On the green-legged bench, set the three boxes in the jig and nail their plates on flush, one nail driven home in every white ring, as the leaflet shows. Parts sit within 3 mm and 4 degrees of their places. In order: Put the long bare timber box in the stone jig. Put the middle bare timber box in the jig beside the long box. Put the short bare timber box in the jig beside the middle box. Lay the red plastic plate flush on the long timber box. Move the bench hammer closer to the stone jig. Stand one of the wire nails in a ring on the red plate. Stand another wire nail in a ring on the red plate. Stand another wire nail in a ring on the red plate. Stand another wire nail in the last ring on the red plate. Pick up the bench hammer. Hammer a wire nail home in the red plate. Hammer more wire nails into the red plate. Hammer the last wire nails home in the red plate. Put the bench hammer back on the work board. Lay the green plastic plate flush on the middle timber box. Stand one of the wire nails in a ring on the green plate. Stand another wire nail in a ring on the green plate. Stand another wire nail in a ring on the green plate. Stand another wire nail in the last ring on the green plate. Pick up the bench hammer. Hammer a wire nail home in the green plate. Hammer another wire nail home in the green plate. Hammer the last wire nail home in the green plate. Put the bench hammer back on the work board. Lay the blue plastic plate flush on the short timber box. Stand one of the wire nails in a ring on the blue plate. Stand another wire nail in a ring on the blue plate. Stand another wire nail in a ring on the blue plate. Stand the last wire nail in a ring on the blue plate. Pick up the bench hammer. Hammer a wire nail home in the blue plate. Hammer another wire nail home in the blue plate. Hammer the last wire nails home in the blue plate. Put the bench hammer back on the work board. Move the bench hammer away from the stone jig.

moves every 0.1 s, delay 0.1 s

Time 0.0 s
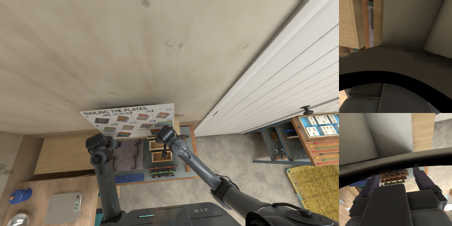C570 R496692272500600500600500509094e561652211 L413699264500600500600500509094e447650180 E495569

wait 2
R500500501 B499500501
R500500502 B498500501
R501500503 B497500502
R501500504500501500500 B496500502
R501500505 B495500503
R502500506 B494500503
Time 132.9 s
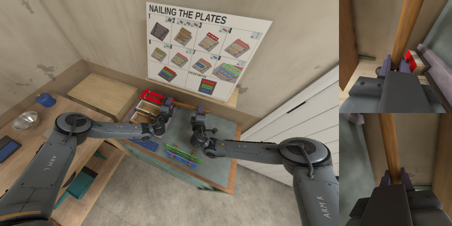C559 R547647348519516597501401516029e599589264 L502649364529515595499599484025e417590289 E508558

R507477512505500508500 L504461512
L500491503501500501500
hold
hold
L499496504501500500500
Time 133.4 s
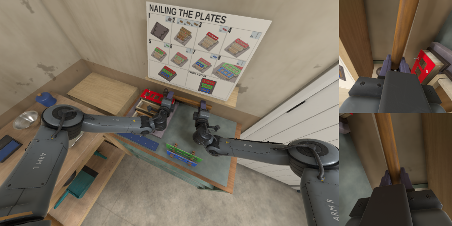C559 R548641350517513598511401512029e601588263 L503637365527515595488599488024e416585290 E508558

hold
hold
hold
hold
R501498502501501502500 L499495503501500501500
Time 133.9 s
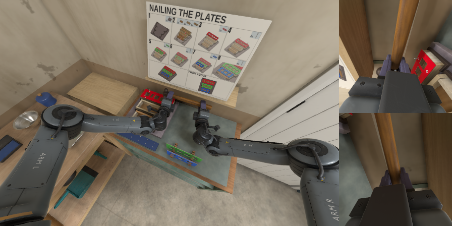C559 R548640351517513598511401511029e601588263 L503637366527514595488599489024e416585290 E508558

R501493504504502508500 L501479505504501507500
R501493504505502510500e497508501 L501474505506501510500
R497519493496501492500e492516501 L496533495497501492500e505518499
R493547480486501473500 L491597483487500472500e510559490
R497521489495500490500 L497540489495500489500e505524496
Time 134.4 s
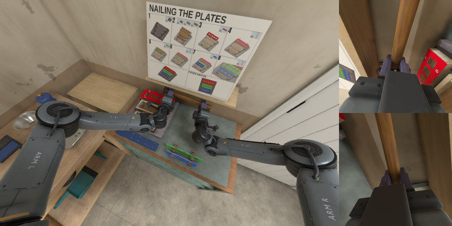C559 R547645349520515597506401513029e597593263 L502644365529515594493599486024e417593288 E508558

R505468513511500521500 L505432510510500521500e494456508
R504477512506500513500 L503455511506500513500e495471505
R497523493492500484500 L496553494492500483500e503536492
R496529485491500483500 L494562485491500483500e506538494
R502483502506500513500 L502460500506500512500e497471505
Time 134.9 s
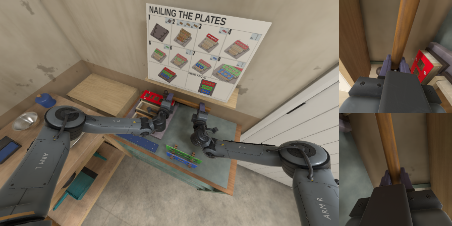C559 R546649348521516596500401517029e596594263 L502650364530514594500599485025e418593288 E508558

R506468515509500518500 L506440511507500518500
R501505503497500493500 L501518502497500491500
R495534485489500478500 L494575486490500478500e508549491
R498502493501500502500 L499500491501501501500e502496502
R505463515512500523500 L505429510510500524500e494449509
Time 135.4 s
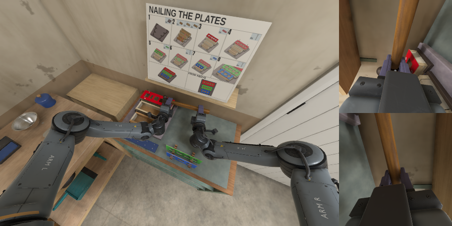C559 R547649347521516596501401516029e597594263 L502650364530515594499599485025e417590289 E508558

R503488510502500504500 L503479509502500503500
R496533489488500477500 L495574490489500477500
R495522485494500490500 L495542485495500490500e506524497
R503471507510500520500 L504435505510500520500e497453509
R505474514507500513500 L505450512506500514500e494469506
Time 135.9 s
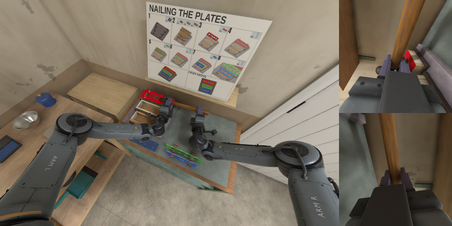C559 R547649347521516597503401516029e597595264 L502649363530515594498599485024e418592289 E508558

R499519497493500485500 L498545498493500484500e504534494
R496532483490500480500 L494570483491500479500e504551489
R502492493501500503500 L500486492502501503500e494500499
R508467511506500513500 L504448508505500515500e488471504
R508474514505501509500 L505457513505500508500e493479503
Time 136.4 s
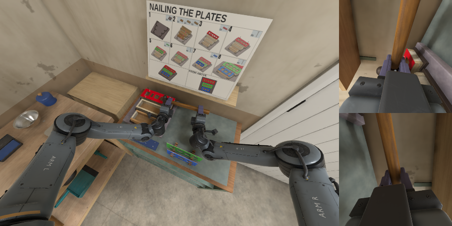C559 R548644348519514597508401513028e601593262 L503642364529515594492599487024e415588289 E508558

L501488505e499495501
L498500498e500499500
Le500499500
hold
hold
